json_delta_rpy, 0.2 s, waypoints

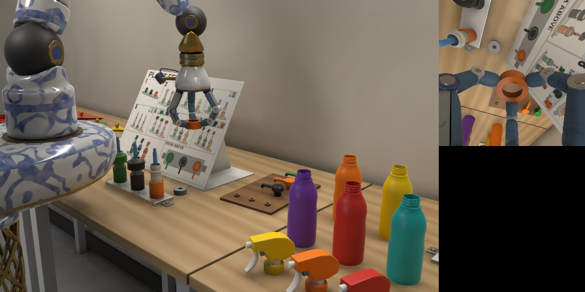R 414 -73 166, 0 0 -100, 99 -11 0, 39, tips 0 -27 132, 24 15 132, -24 14 132. Base. Camera -347 -953 435, 67 69 -27, 72 -70 -1

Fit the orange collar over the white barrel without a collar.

{"arm": {"position": {"x": -1.6, "y": -0.1, "z": 0.9}, "rotation": {"roll": 0.0, "pitch": -0.2, "yaw": 0.0}, "grip": 0.16, "thumb": {"thumb_x": 0.0, "thumb_y": 3.0, "thumb_z": -2.0}, "index": {"index_x": -4.0, "index_y": -3.0, "index_z": -2.0}, "middle": {"middle_x": 5.0, "middle_y": -2.0, "middle_z": -2.0}}, "base": {"forward": -44.8, "left": 0.0, "turn_left": 0.0}}
